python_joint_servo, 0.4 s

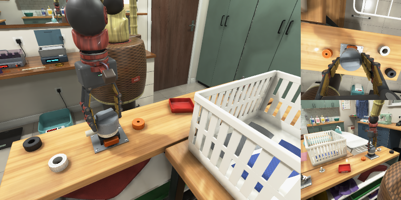R joints 39 23 33 91 1 33 148, 467 -348 91, -1 1 -100, -12 -99 -1, 73. Torso joints 371. Camera 835 -527 391, -60 61 -52, 71 71 1
arm.servo_j([0.676, 0.410, 0.575, 1.585, 0.009, 0.581, 2.581])
arm.gripper.move(0.073)
torso.move(0.371)

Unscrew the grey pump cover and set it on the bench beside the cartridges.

arm.servo_j([0.677, 0.406, 0.579, 1.584, 0.007, 0.580, 1.712])
arm.gripper.move(0.064)
